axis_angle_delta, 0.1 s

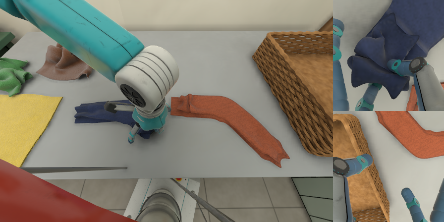R 403 -236 259, 0 -1 -100, 62 78 0, 60, tips 0 -37 124, 96 0 109, 0 36 123, -92 0 112. L 261 118 37, 7 13 -99, 44 89 15, 2, tips 0 7 120, 75 0 122, 0 -8 120, -76 0 122. Base. Head 20 60. Camera 139 23 375, 47 17 -87, 34 -94 0

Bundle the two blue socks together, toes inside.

right position: 0.0 0.0 0.0; gripper: 5.9; index: 0.0 0.0 0.0; middle: 0.0 0.0 0.0; ring: -0.4 0.0 -0.4
left position: 0.1 0.4 0.6; rotation: -0.90 0.44 0.01 7.6; gripper: 0.0; thumb: 0.0 -1.8 -1.4; index: 0.0 0.0 0.0; middle: 0.0 2.6 -2.1; ring: 0.0 0.0 0.0
base: 0.0 0.0 0.0
head: 0.1 0.0
